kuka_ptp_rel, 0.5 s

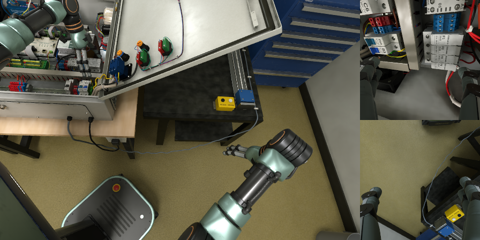R joints 25 0 84 0 -110 -90, 545 -237 914, 0 0 -100, 0 100 0, 126, tips 0 -75 146, 12 74 147, -12 74 147. L joints 19 41 54 56 -93 -165, 445 501 838, -6 -36 -93, 77 57 -27, 126, tips 0 75 146, 12 -74 146, -12 -74 147. Torso joints 798. Camera 241 -80 1535, 38 17 -91, 68 -72 15

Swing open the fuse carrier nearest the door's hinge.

R: PTP_REL {A1 0.09, A2 -0.07, A3 -0.27, A4 -0.06, A5 0.14, A6 0.00}
L: PTP_REL {A1 -2.79, A2 -0.17, A3 2.58, A4 0.89, A5 1.05, A6 1.30}
